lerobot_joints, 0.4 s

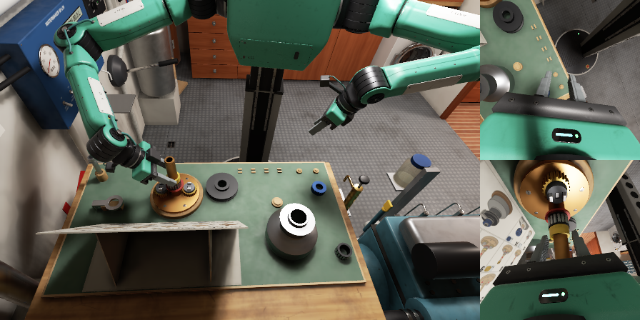R joints 54 63 -72 97 -67 70 -86, 509 -287 1035, -19 61 -77, -95 -30 0, 48. L joints 96 58 -110 137 -81 58 -45, 346 147 1139, -20 -38 -90, -89 46 0, 35. Torso joints 835. Base. Camera 980 -78 1685, -65 0 -76, -7 100 6
{"right_j1.pos": 54.0, "right_j2.pos": 62.8, "right_j3.pos": -72.3, "right_j4.pos": 97.1, "right_j5.pos": -66.9, "right_j6.pos": 69.9, "right_j7.pos": -85.6, "right_grip.pos": 44, "left_j1.pos": 95.8, "left_j2.pos": 57.7, "left_j3.pos": -109.9, "left_j4.pos": 136.8, "left_j5.pos": -80.9, "left_j6.pos": 58.2, "left_j7.pos": -44.7, "left_grip.pos": 31, "t1.pos": 835.3, "forward.pos": 0.0, "left.pos": 0.0, "turn_left.pos": 0.0}

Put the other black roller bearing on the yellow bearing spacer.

{"right_j1.pos": 57.0, "right_j2.pos": 67.8, "right_j3.pos": -70.5, "right_j4.pos": 96.6, "right_j5.pos": -66.5, "right_j6.pos": 79.4, "right_j7.pos": -92.4, "right_grip.pos": 44, "left_j1.pos": 91.1, "left_j2.pos": 58.6, "left_j3.pos": -109.6, "left_j4.pos": 123.2, "left_j5.pos": -73.8, "left_j6.pos": 57.7, "left_j7.pos": -61.2, "left_grip.pos": 53, "t1.pos": 832.5, "forward.pos": 0.0, "left.pos": 0.0, "turn_left.pos": 0.0}
